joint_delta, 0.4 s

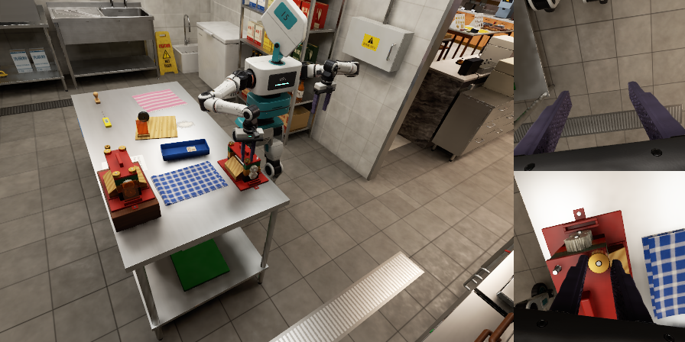R joints 80 64 -68 85 -95 103 41, 480 -430 155, -1 1 -100, -36 -93 -1, 32. L joints 108 36 -80 111 111 -103 79, 371 125 266, 0 0 -100, -1 100 0, 80. Torso joints 394. Base. Camera 1410 -1069 1005, -61 47 -63, 54 84 10

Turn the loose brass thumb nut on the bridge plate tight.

R508463497449482503454499 L500500500501500500500500 B500500500
